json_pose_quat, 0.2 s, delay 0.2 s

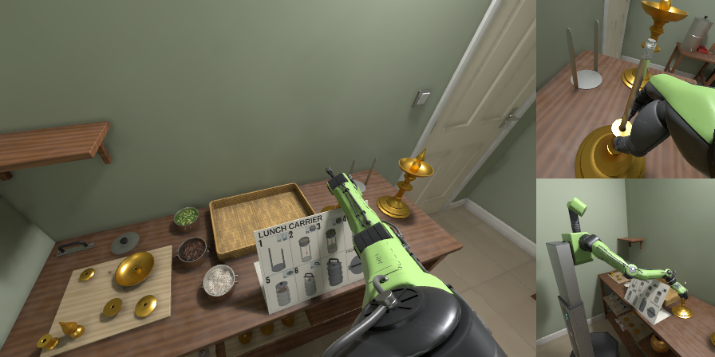R 487 -682 139, 34 -12 -93, -34 -94 0, 14, tips 15 26 124, 15 66 125, 6 45 63, -10 43 56. Base. Head -33 40. Camera 122 -47 802, 64 -42 -64, -55 -84 0
{"arm": {"position": [0.487, -0.682, 0.139], "rotation": [0.032, 0.968, -0.167, 0.183], "gripper": 0.014, "thumb": [0.015, 0.026, 0.124], "index": [0.015, 0.066, 0.125], "middle": [0.006, 0.045, 0.063], "ring": [-0.010, 0.043, 0.056]}, "base": [0.000, 0.000, 0.000], "head": [-0.577, 0.699]}

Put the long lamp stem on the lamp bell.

{"arm": {"position": [0.487, -0.681, 0.138], "rotation": [0.032, 0.969, -0.165, 0.183], "gripper": 0.000, "thumb": [0.017, 0.047, 0.118], "index": [0.018, 0.047, 0.119]}, "base": [0.000, 0.000, -0.001]}
